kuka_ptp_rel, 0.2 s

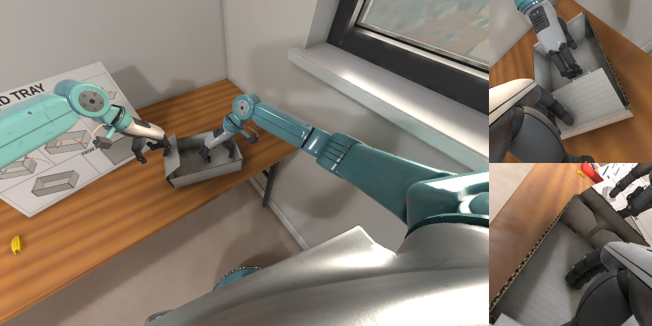R joints 56 22 -49 75 73 -70 -48, 541 -81 17, 1 1 -100, 17 98 1, 65, tips 16 5 124, 21 85 125, 5 85 125. L joints 89 28 -87 78 90 -67 -24, 553 111 99, -8 26 -96, -29 92 27, 29, tips 15 -16 124, 15 -78 125, 6 -43 74. Torso joints 263. Base. Camera 150 -26 527, 53 -21 -82, -37 -93 0

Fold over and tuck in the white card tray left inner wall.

R: GRIP(64.4)
L: PTP_REL {A1 1.34, A2 -4.00, A3 -1.62, A4 -5.09, A5 2.95, A6 -2.21, A7 -8.20}
L: GRIP(9.4)
L: SET_thumb({thumb_x 0.6, thumb_y -14.1, thumb_z -2.5})
L: SET_index({index_x 1.0, index_y 13.8, index_z -2.0})
L: SET_middle({middle_x 0.0, middle_y 0.0, middle_z -3.1})
